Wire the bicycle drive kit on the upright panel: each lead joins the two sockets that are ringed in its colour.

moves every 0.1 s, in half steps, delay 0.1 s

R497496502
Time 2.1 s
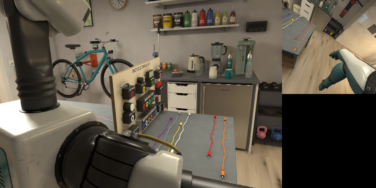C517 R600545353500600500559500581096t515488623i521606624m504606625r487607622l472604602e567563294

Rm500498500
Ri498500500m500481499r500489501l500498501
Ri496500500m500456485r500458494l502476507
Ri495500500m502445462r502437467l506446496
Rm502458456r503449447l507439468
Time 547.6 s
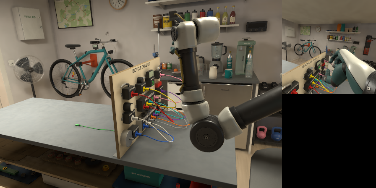C517 R529517457455564562532446578012t517528606i517566608m507543574r490541566l479539560e543575386

B545533470
B547535468
B548535467
B550536466
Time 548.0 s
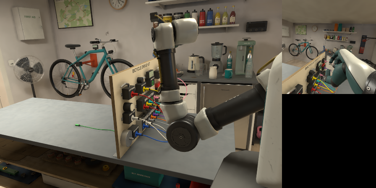C517 R518517460461564566539447575012t517528606i517566608m507543574r490541566l479539560e526575388

B552537465
B553538464
B554538464
B555539463
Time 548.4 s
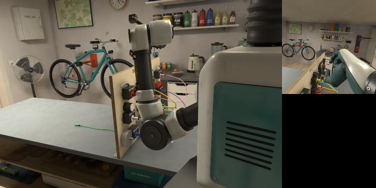C517 R505517464468564569546446571012t517528606i517566608m507543574r490541566l479539560e507575393

B555540463
B556541462
B556540462
B556540463
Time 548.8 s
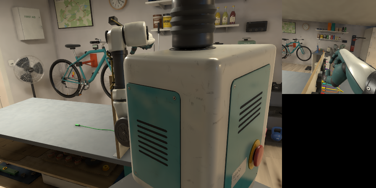C517 R492517470475564572553447566012t517528606i517566608m507543574r490541566l479539560e486575399

B556540462
B556540462
B555539463
B554539464
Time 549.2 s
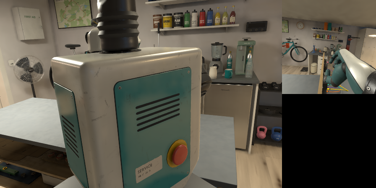C517 R480517478483564575560447559012t517528606i517566608m507543574r490541566l479539560e467575408

B552538465
B552538465
B550536466
B549535467
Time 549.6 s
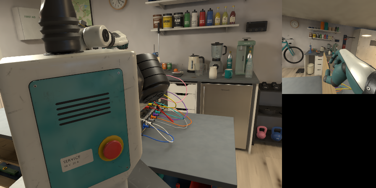C517 R469517486491564576566447553012t517528606i517566608m507543574r490541566l479539560e448575418

B548534468
B547534469
B544532470
B542531471
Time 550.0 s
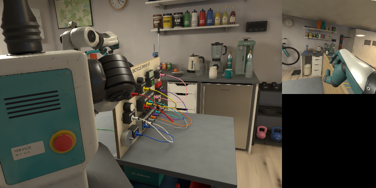C517 R460517495498564577570447547012t517528606i517566608m507543574r490541566l479539560e433575429

B539529473
B537527475
B534525477
B532523478
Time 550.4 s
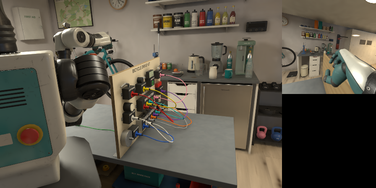C517 R453517503504564576574446541012t517528606i517566608m507543574r490541566l479539560e421575439

B529522480
B526519482
B523518484
B520515487
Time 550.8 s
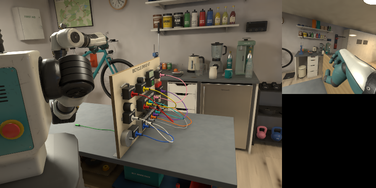C517 R448517509508564576576447537012t517528606i517566608m507543574r490541566l479539560e413575447

B517513489
B514510490
B511508492
B508506495
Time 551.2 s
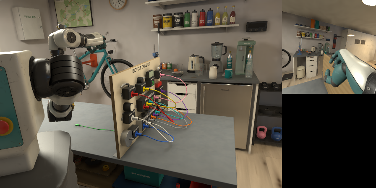C517 R445517513511564576577446534012t517528606i517566608m507543574r490541566l479539560e408575452

B504504497
hold
hold
hold
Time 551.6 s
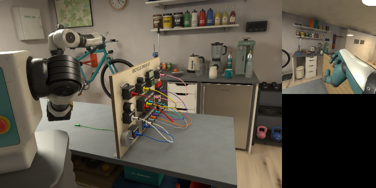C517 R445517514512564576578446533012t517528606i517566608m507543574r490541566l479539560e406575453

hold
hold
hold
hold
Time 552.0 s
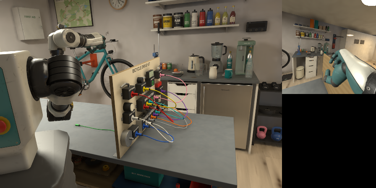C517 R445517514512564576578446533012t517528606i517566608m507543574r490541566l479539560e406575453

hold
hold
R493508504498498501500
R488522514496494500500
R481538523492492502500
